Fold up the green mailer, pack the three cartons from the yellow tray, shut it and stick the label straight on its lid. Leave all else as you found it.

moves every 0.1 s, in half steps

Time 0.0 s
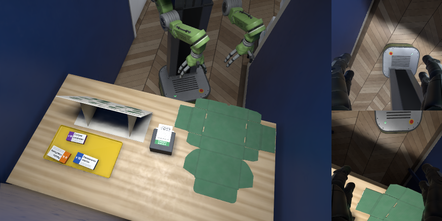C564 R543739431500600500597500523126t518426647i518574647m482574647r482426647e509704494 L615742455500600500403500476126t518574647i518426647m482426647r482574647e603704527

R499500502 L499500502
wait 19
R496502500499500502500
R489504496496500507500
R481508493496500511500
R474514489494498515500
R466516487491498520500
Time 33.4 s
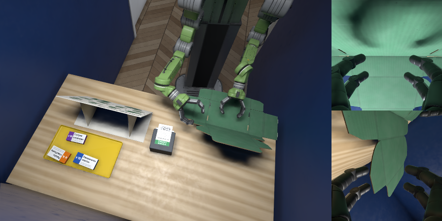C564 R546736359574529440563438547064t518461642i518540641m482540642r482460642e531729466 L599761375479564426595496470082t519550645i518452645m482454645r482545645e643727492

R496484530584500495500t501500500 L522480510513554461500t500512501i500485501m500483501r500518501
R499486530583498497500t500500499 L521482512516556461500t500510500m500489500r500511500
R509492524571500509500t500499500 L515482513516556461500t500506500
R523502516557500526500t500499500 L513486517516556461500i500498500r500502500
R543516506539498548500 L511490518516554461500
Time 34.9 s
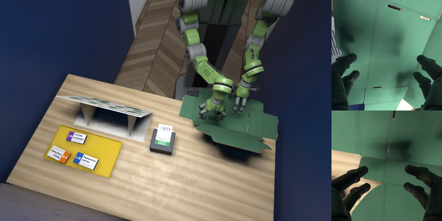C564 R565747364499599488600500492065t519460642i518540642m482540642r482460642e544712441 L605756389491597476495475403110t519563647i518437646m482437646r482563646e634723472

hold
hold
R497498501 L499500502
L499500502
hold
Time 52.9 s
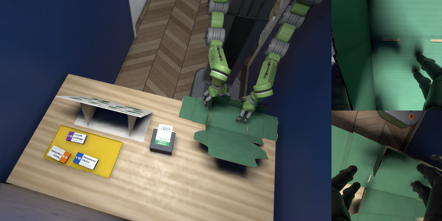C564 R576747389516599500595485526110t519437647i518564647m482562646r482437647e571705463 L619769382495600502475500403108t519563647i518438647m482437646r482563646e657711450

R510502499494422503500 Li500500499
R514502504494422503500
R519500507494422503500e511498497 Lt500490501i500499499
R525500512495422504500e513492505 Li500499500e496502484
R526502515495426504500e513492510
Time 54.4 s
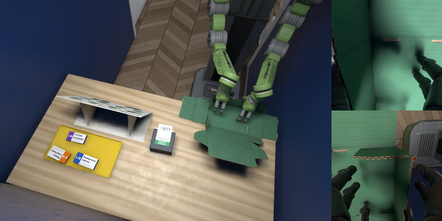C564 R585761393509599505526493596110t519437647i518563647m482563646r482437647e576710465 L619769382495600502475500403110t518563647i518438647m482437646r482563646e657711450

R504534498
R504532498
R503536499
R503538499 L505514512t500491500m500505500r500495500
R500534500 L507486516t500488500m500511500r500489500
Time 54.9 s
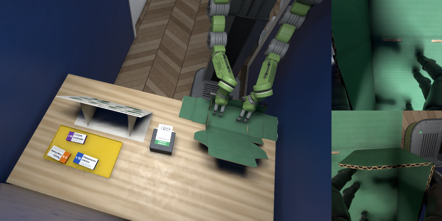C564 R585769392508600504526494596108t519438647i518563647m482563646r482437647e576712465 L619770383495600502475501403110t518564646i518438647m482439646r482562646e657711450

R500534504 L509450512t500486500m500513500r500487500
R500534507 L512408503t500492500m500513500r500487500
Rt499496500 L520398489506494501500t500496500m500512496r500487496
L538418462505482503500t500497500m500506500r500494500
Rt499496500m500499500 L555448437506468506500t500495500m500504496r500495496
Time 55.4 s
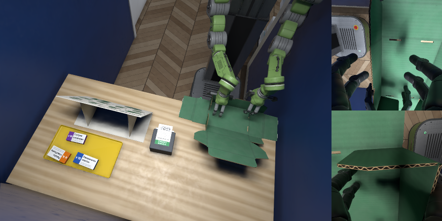C564 R585769392506600500526498596109t519439646i518564646m482563646r482437647e576714467 L624750382493600507480505402094t518549646i518438647m482457644r482542644e658703447

L568468419505458507500t500494498
L573478413503454506500t500494497i500505501m500504500r500496500
Rt499495501 L574482409502452508500t500488500i500529501m500523495r500478495
Ri500498501 L561486422501458505500t500498497i500503499m500500499r500501499
L534492453499476502500i500500498
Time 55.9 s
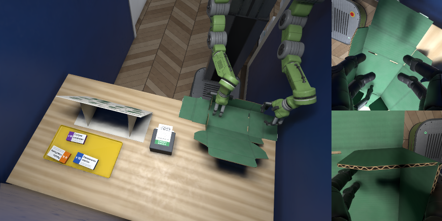C564 R585769391506600500527499596109t519439647i518564646m482563646r482437647e576714467 L641744363484599506515508401068t518537645i518453648m482471641r482529641e664696433

Rt499494500 L510498483498492499500i500499498m500488501
L498502496i500510496
Rt498493500m500500501 Lt500492499i500513500m500510498r500489498
R498530503t498493499i500498500 L497502498500500500500t500500501i500501499m500499500r500501500
Rt499496499i500499500r500501500 L497504494t500502501i500502498r500503501
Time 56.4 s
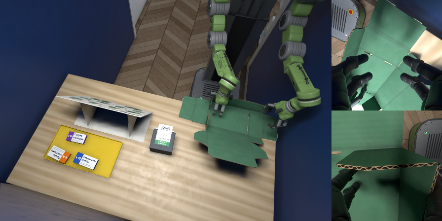C564 R585769392505600499527499596108t518438647i518563647m482563647r482437647e576714468 L643743360483599504522508403062t518536642i518459645m482465641r482535641e664695432

R499530502t500501500i500495501m500494501r500506501 L492512465497500501500t500504500i500501497
R498530499t500505501i500491502m500489502r500510502 L487524430495500501500
L484530408492498502500
R497530501m500494501 L484532403489498503500
R498530503 L487538419489500503500
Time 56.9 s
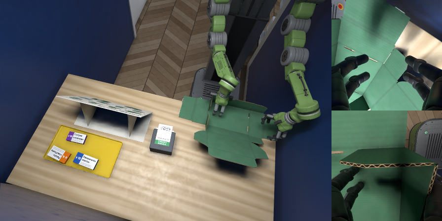C564 R585769390506600500527499596097t519443647i518556648m482555649r482445648e576713467 L641748346482598501522505403064t518540642i518460642m482460642r482540642e663693419

L490546441490500501500
L493558468
L493566489
Rt500503500i500495499m500495499r500504499 L494566506
L495556516501500498500
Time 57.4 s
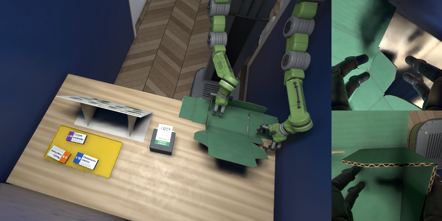C564 R585769390506600499527499596094t519445647i518554648m482553649r482447648e576713466 L639761336481598497522501402064t518540642i518460642m482460642r482540642e662693414

Ri500496500r500505500 L496542528508500498500
Rt499501501i500499500m500500499r500502500 L493526535514498496500
Rt499499501i500502500m500503500r500500501 L495504545514492499500
Rt499498501i500503500m500504500r500498500 L493482552512484500500
Ri500504500m500505500r500498500 L484470551511468502500
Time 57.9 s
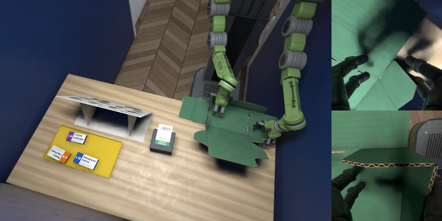C564 R585769390506600500526499596091t519446646i518552648m482552647r482447647e576713466 L638767347482598505528510404064t518540642i518460642m482460642r482541642e661697419

Rt499497501i500503500r500497500 L472466548511454502500
Ri500503500m500503500 L460468541512446500500r500498500
Rr500497500 L452472535513442498500
Rm500502500 L446476526513438498500
Rt499498500i500501499 L440480520514436499500r500496499
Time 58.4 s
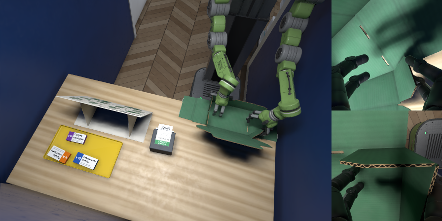C564 R585770390506600500527499596097t519444647i518557647m482556647r482445647e576713466 L629759357480598504569517430064t519540641i518460642m482460642r482544642e659698429

L435486516512442500500r500494499e479494509
Rr500498500 L433494512506448501500t500501501e478500510
L433502508501454503500r500494499e481506517
L432508505495462504500e482510519
Re496498486 L438520499494474506500e483516513
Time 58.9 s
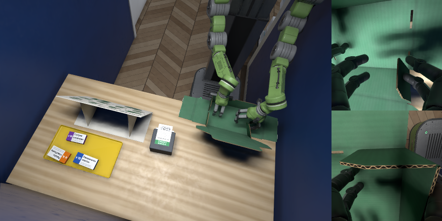C564 R585770390506600500527499596099t519443646i518558646m482557647r482445647e576714467 L612758360478598498593520468065t519541642i518460642m482460642r482540641e653698433

L448530491493488508500e485510503
Re496494486 L453538485496496507500e486508492
Rm500501500e496492486 L459540483496500507500e486506488
L472528488r500499501
L488512493r500500501
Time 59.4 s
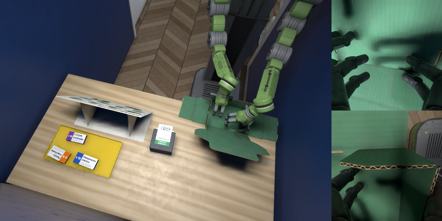C564 R585770390506600500527499596099t519443646i518558646m482558647r482445647e576713467 L602765358474596494593523473065t519541642i518460642m482460642r482538641e649700431

hold
L501504498r500501501
L510496510
L523484525r500502501
L530476536r500502500
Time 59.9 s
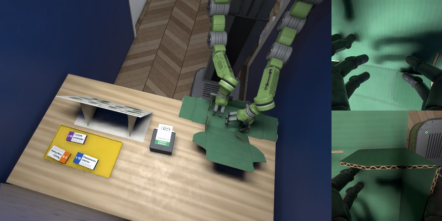C564 R585770390506600499527499596099t519443646i518558646m482558647r482445647e576713467 L603764360473596493593524472065t519541642i518460642m482460642r482539642e651701434

L530474536t500498498i500501498m500502498r500500498
L530462529t500494493i500507490m500507490r500494490
L527444518t500489490i500510491m500510492r500491491
L525426510t500490497i500508500m500508500r500492500
L527422506t500488497i500518497m500518497r500482497
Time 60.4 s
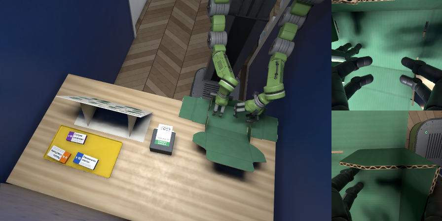C564 R585770390506600500527499596099t519443646i518558646m482558647r482444647e576713467 L611751367473596492593524472045t519530634i518469635m482469635r482532635e656701442

L557448517502500489500t500506503i500501496m500501496r500499496
L597486533503498479500t500506497i500496495m500496495r500504495
L620510544504498472500t500503496i500494498m500493498r500506498
L624516546504498470500t500497495i500498499r500502499
Re497496485 L618514557500498468500t500497498e529520565
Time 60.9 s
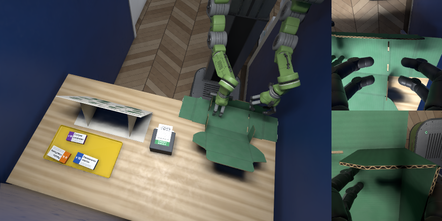C564 R585770390506600500527499596099t519443646i518558646m482558647r482444647e576713467 L635746376489599493596509474043t519530631i518471631m482471631r482529631e663700452

L609512568496496467500
L598520571492496470500
L583532564491498472500
L557560542491498479500
L531586518493500489500
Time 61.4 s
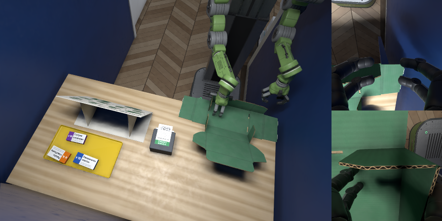C564 R585770390506600500527499596100t519442646i518558646m482558647r482444647e576713466 L658753392512598486596485477041t519529631i518471631m482471631r482529631e669707473

L516590493493500496500
L510572475492500498500
L500544456495500501500
L489520443499502506500
L478508434505502512500
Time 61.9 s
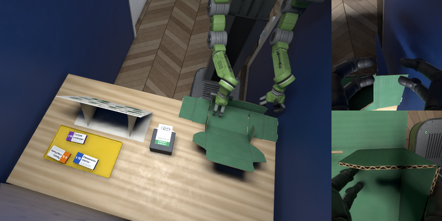C564 R585770390506600500527499596100t519442646i518558646m482558647r482444647e576713467 L660769385512598482596484477041t519529631i518471631m482471631r482529631e669713471

L468504435507502516500
L459502439512502519500
Rr500499500 L453498445513502521500
L450494450516502523500
L446496457517502526500
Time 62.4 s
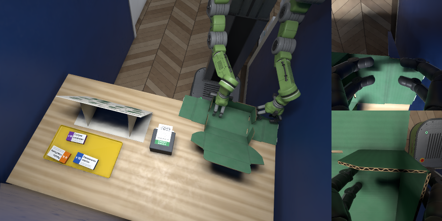C564 R585770390506600499526499596101t519441646i518558646m482558647r482441647e576713467 L651769372497599490597501475041t519529631i518471631m482472631r482529631e666709452

L440500477521502531500
Rt499502501i500498500m500498499r500503500 L432504498524502535500
L433506516519500532500i500498500
L436506530510500522500
L448504546505500512500
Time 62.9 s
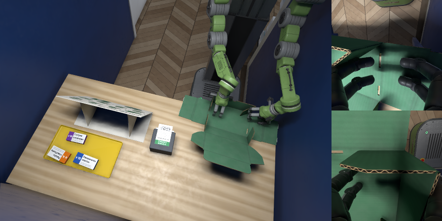C564 R585770390506600499527499596099t519442645i518557646m482556646r482442647e576713467 L633769371469595508592532476041t519529631i518472630m482471631r482529631e665705442

L462502554501500505500
L479502541
hold
L497504505i500496501
hold
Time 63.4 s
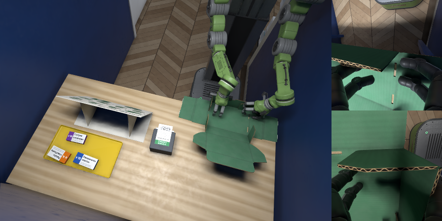C564 R585770390506600499526499597101t518441645i518558646m482556646r482443646e576713467 L628769379466594508591535477039t519529631i518474630m482471631r482529631e664707449

Li500495501
hold
Li500494502
hold
L500502500i500493502
L505498487498502496500
L510488471498502492500t500498500i500498501m500502500r500498500
L508468463496500486500i500502499m500502499r500498499
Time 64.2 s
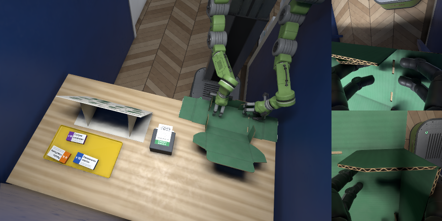C564 R585770390506600499526499597101t518441645i518557646m482556646r482443647e576713467 L629768377468595508591533476044t519528631i518468632m482471631r482529631e664706446

L501448466495500481500t500493498i500514495m500511496r500489496
L494434471492500477500t500486494i500524489m500522490r500479490
L490428473492500474500t500481490i500529483m500528484r500472484
L490434469492500470500t500486494i500520490m500520490r500480490
L495450465492500465500t500511506i500484510m500484510r500516510
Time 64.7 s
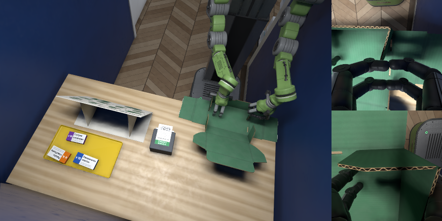C564 R585770390506600499526499597100t518441645i518557646m482556646r482444647e576713467 L629752369488599502596512475000t519510623i518496618m482493620r482506620e659698440

L498470471494500474500t500514507i500481510m500483510r500517510
L499490486t500512505i500482508
Li500492503m500493502r500507502
hold
hold
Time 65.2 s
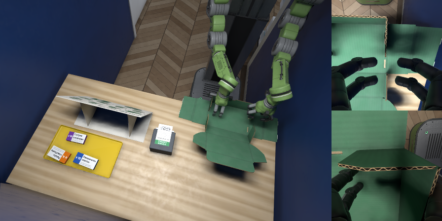C564 R585770390506600499526499597100t518442645i518557646m482556646r482444647e576713467 L629749365500600500597500475032t519524630i518476631m482476631r482523630e655695437

hold
hold
L498502496
hold
L499502497
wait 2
L499498458491500495500
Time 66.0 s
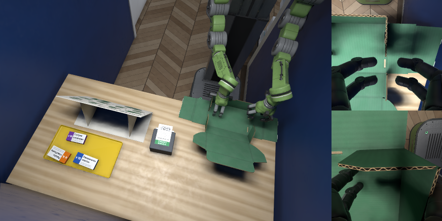C564 R585770390506600499526499597100t518442645i518557646m482556646r482444647e576713467 L629749365500600500597500475032t519524630i518476631m482476631r482524630e655695436

L497494417482500492500
L495492398476498489500
L496494399476498489500
L495492400475498488500
L496492403474498489500
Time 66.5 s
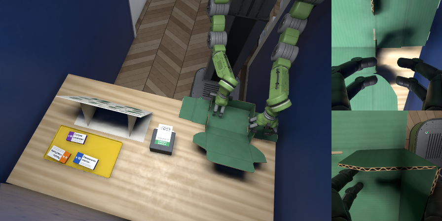C564 R585770390506600499526499597099t518442645i518557646m482556646r482444647e576713467 L629747344508599485597489476032t519524630i518476631m482476631r482524630e650691423

L495508414477500491500
L496524435483500493500
L501528478490500497500
L506522517
L513510542
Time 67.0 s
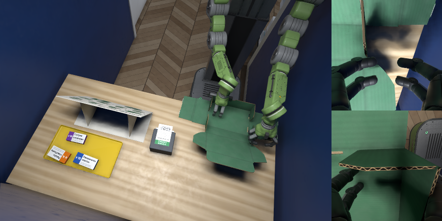C564 R585770390506600499526499597099t518442645i518557646m482556646r482445647e576713467 L629751330514595472596480479032t519524630i518476631m482476631r482524630e648691419

L513496549
L514500552
L513506549
L513512549
L513516549
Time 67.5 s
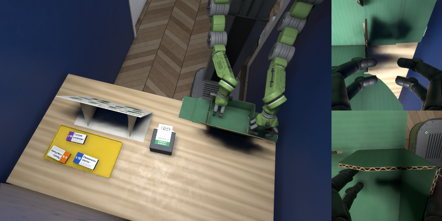C564 R585770390506600500526499597099t518442645i518557646m482556646r482444647e576713466 L632751343513595471596480479032t519524630i518477630m482476631r482524630e652699432

L514522547
L512524544
L507518527
Li500499501
Li500498501
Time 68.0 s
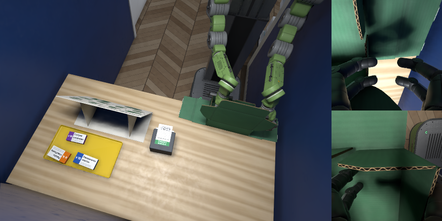C564 R585770390506600500526499597100t518441645i518557646m482556646r482444647e576713466 L634755352513595471596480479031t519524630i518477630m482476631r482524630e655703440

hold
hold
L499502495
L495494481
L489484463
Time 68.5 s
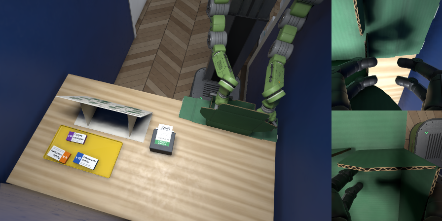C564 R585770390506600500526499597100t518441645i518557646m482556646r482443647e576713466 L634753350513595472596480479031t519524630i518477630m482476631r482524630e655703439

L487484455i500497502
L488490456
L491494460
L490498462
L490500466
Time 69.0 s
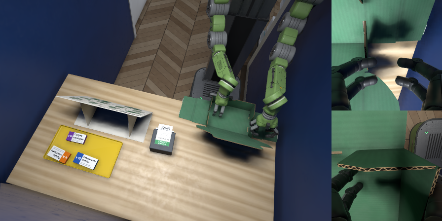C564 R585770390506600499526499597100t518441645i518557646m482556646r482444647e576713467 L631750340513595472596480479031t519524630i518477630m482476631r482524630e651697429

L492498470i500496502
L493488473
Re497494485 L493476480e492490482
L495478509505500503500i500501500
L498490540513502505500i500502499
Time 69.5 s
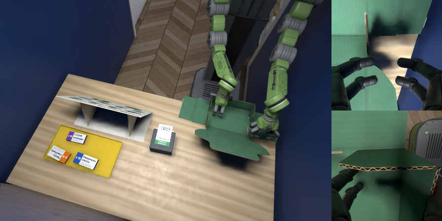C564 R585770390506600499526499597099t518442645i518557646m482556646r482444647e576712467 L630746338512596475596482479034t519524630i518474632m482476631r482524630e650693424

L499500562518502508500
L499506569522502510500i500502499
L498510571522502510500
L498510571523502509500
L497510572523502509500
